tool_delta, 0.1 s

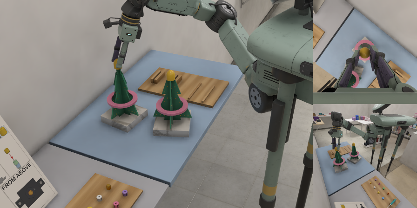R -169 654 1235, -34 94 -6, -17 0 99, 28. Base. Camera 911, -3 57 82, 100 6 0

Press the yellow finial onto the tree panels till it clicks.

R500500500500500500473 B500500500
